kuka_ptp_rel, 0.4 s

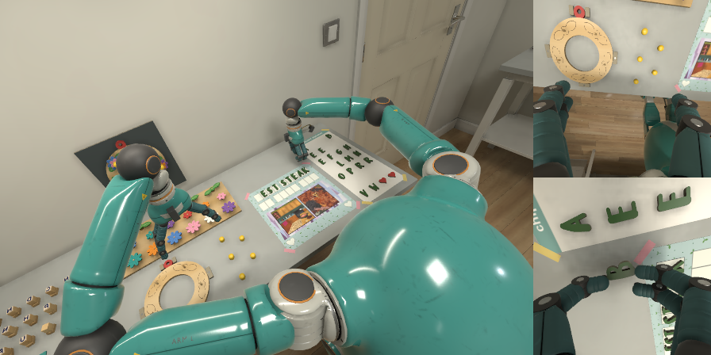R joints 111 53 -70 73 -90 93 57, 625 -179 27, -1 -1 -100, -98 22 0, 28, tips 0 -24 129, 12 22 130, -12 19 130. L joints 106 101 -37 115 -60 115 -39, 385 339 235, 0 -1 -100, 0 -100 1, 126, tips 0 75 145, 12 -74 147, -12 -74 147. Torso joints 343. Base. Camera -43 298 717, 66 -30 -69, -55 -82 -17

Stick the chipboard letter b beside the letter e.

R: PTP_REL {A1 3.50, A2 -8.81, A3 -2.15, A4 0.44, A5 0.54, A6 -0.42, A7 9.75}
R: GRIP(24.7)
